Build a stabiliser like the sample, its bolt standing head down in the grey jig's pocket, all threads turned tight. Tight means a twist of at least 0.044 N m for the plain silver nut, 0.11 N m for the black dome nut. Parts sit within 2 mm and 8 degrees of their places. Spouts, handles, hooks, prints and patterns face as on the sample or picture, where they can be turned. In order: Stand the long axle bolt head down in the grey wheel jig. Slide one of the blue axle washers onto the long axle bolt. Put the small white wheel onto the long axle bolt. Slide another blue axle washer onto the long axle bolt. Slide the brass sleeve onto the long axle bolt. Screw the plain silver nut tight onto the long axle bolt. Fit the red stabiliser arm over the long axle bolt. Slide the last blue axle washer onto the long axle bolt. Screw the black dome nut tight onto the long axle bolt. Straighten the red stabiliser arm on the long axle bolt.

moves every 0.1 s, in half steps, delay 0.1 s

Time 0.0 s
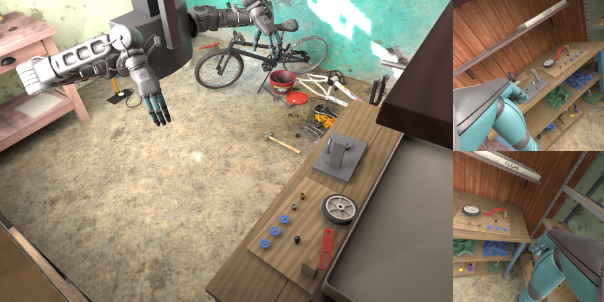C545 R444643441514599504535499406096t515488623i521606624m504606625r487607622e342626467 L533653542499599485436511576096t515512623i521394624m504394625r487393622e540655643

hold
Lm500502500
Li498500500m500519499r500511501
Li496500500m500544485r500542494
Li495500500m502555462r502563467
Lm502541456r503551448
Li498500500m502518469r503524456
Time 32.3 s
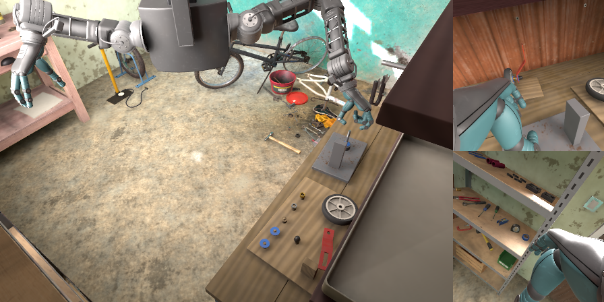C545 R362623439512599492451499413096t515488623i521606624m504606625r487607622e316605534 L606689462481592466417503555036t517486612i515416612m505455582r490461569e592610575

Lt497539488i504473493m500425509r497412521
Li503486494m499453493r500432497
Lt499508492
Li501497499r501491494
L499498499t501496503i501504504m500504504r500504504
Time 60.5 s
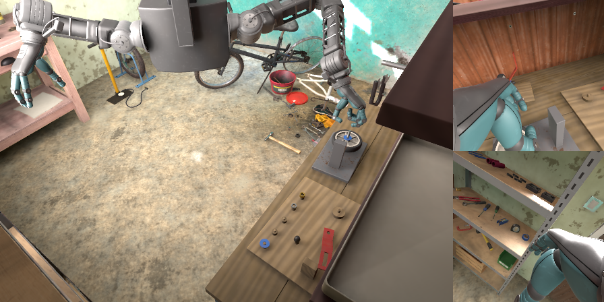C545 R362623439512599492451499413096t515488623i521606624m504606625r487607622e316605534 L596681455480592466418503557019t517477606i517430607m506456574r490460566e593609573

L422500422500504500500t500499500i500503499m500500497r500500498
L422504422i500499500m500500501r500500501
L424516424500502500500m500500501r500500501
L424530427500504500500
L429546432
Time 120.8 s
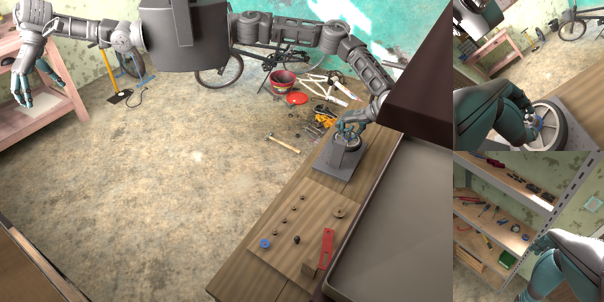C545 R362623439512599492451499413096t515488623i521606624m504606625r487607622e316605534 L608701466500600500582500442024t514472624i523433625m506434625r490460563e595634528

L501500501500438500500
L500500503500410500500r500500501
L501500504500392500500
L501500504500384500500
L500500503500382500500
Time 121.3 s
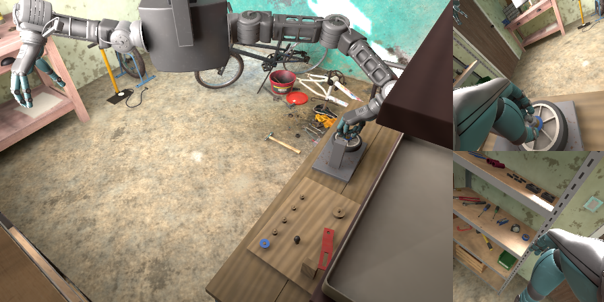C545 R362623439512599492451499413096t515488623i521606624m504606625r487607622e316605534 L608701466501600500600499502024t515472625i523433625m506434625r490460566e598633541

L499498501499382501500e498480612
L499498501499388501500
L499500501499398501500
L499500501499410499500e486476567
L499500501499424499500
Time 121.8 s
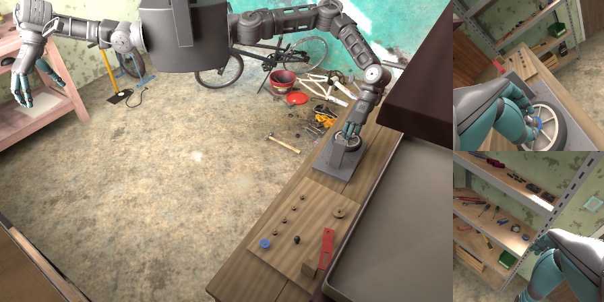C545 R362623439512599492451499413096t515488623i521606624m504606625r487607622e316605534 L608701467500600501550499587024t515472625i523433625m506434625r490460566e597627566

L499500501499436501500
L500500500500442500500
L500498500500442500500
L497500500500442500500
L500500500500442500500e499500504
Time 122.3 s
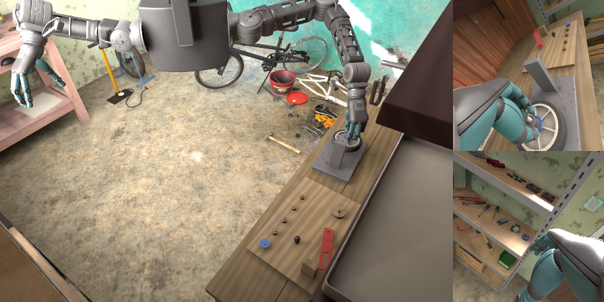C545 R362623439512599492451499413096t515488623i521606624m504606625r487607622e316605534 L608700467500600501491500600024t515472625i523433625m506434625r490460566e595620574

L501498499500442500500
L500498500500440500500
L500500500500428500500
L500500500499416499500
L499500499499406499500
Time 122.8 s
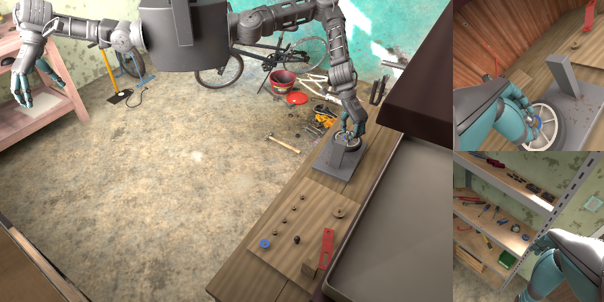C545 R362623439512599492451499413096t515488623i521606624m504606625r487607622e316605534 L608700467499600501439499580024t515472625i523433625m506434625r490460566e595621572

L499500499500394500500
L500500497500386500500
L499500499501386499500
L497500500503398500500
L496500499503424500500
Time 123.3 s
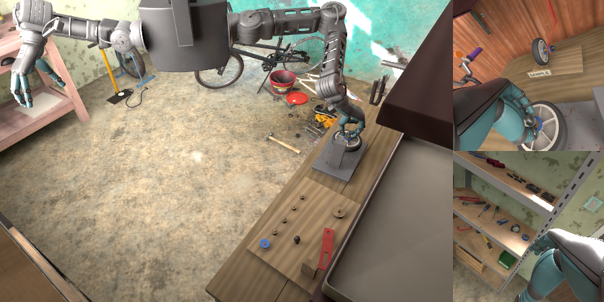C545 R362623439512599492451499413096t515488623i521606624m504606625r487607622e316605534 L608700467500600499400500496024t515472625i523433625m506434625r490460566e599629553

L499500499503454500500
L500502500501480501500
hold
hold
L499500499500500500500
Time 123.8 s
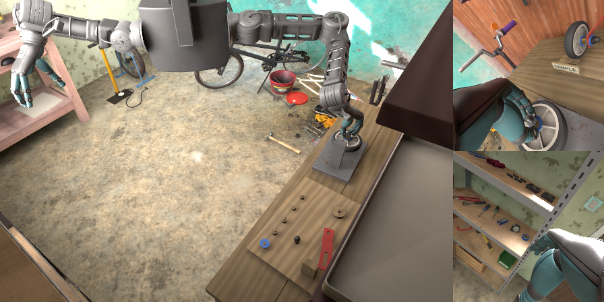C545 R362623439512599492451499413096t515488623i521606624m504606625r487607622e316605534 L607700467500600500409500458024t515472625i523433625m506434625r490460566e598632543

hold
L500500500
Lt500494500i500505500m500504500
hold
Li500505500m500504501
Lt500495500i500505500m500504501
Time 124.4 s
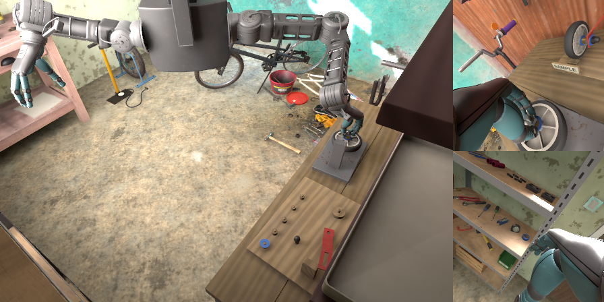C545 R362623439512599492451499413096t515488623i521606624m504606625r487607622e316605534 L607700467500600500409500458017t515468625i523437626m506436625r490460566e598632543

Li500501500m500505500
Lt500496499i500502499m500501499
Lt501490496i499506498m500503498r500500498
Lt501488496i499507498m500503498r500500497
L500500500500508500500t501489496m500504498
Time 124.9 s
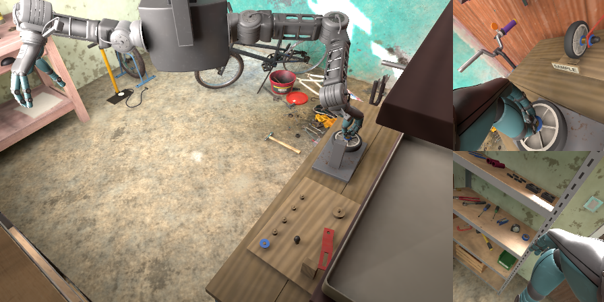C545 R362623439512599492451499413096t515488623i521606624m504606625r487607622e316605534 L607700467500600500409500458011t515465625i524438626m506440625r490460566e598632543

L500500500500526500500t501488496i499509497m500505498r500500497
L501500501500554500500r500500497
L503500503500584500500
L503500503500604500500t502487496i498509497r500500497e498470592
L501500501500612500500t502485495i498510497m500505498
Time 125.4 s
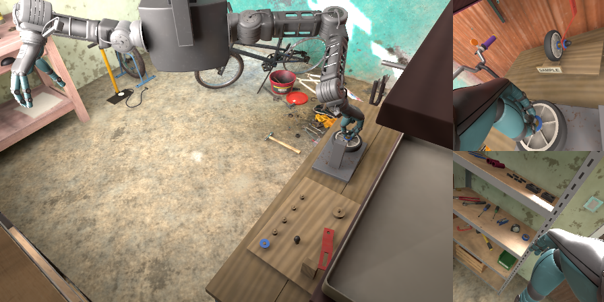C545 R362623439512599492451499413096t515488623i521606624m504606625r487607622e316605534 L607700467500600500400500495010t515464624i524439625m506441625r490460561e599629552

L500500500499612501500t502483494i498511497m500506498r500499497
L501500501499608501500t502482494e482472580
L501500501499598501500i498511496r500499498
L500500500499582501500r500499499
L500500500499566501500
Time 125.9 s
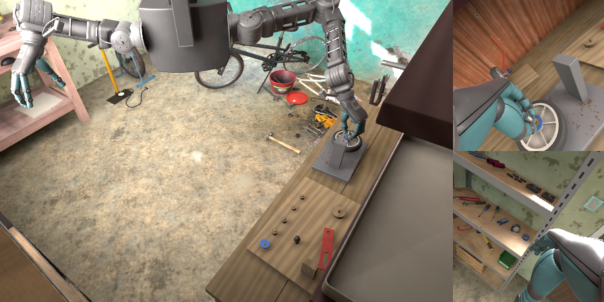C545 R362623439512599492451499413096t515488623i521606624m504606625r487607622e316605534 L608700467500600501440499580009t515464624i524439626m507441625r490459557e595622572

L500500500499558501500r500499499
L500502500499556501500
L501502499500556500500t503484495m499505498e503496491
L500500500500556500500t503486495i498510497m499504498
L499500499500556500500t503487495i499509497m500503498
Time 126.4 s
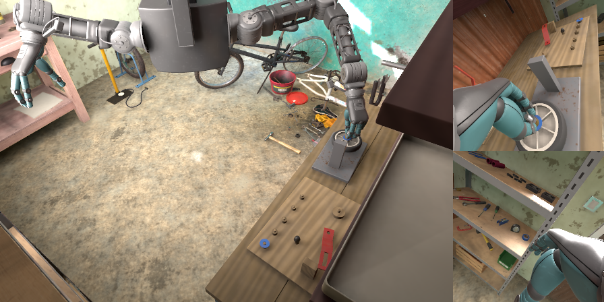C545 R362623439512599492451499413096t515488623i521606624m504606625r487607622e316605534 L608700467500600500491500600009t515464624i524439625m506441625r490457556e595619573

L499500499499556501500
L500500497499566501500m500503499
L500500497500580500500t502488496i498509497m500503499
L500500497500590500500t502485495i498510497m500504499
L500500497499602499500t502483494i497511496m500505498
